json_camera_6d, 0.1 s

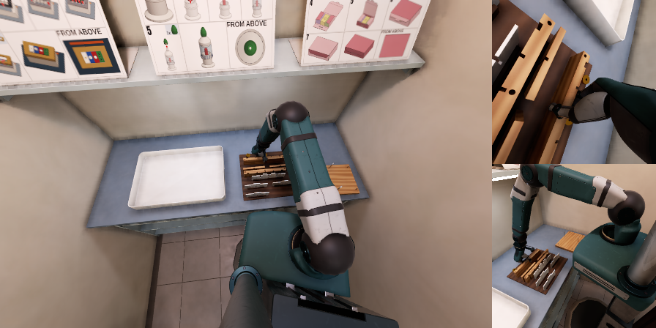R 109 -52 1066, 54 32 78, -81 -8 58, 0, tips 53 34 120, 20 40 114, 5 36 70. Base. Camera 964, 0 -48 -88
{"arm": {"position": [0.109, -0.052, 1.066], "rotation": [-0.246, 0.945, -0.214, -0.808, -0.077, 0.585], "gripper": 0.000, "thumb": [0.053, 0.034, 0.120], "index": [0.020, 0.040, 0.114], "middle": [0.005, 0.036, 0.070]}, "base": [0.000, 0.000, 0.000]}

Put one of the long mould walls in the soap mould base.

{"arm": {"position": [0.108, -0.057, 1.057], "rotation": [-0.245, 0.945, -0.215, -0.808, -0.077, 0.584], "gripper": 0.000, "thumb": [0.045, 0.039, 0.121], "index": [0.020, 0.039, 0.114], "middle": [0.005, 0.036, 0.071]}, "base": [0.000, 0.000, 0.001]}
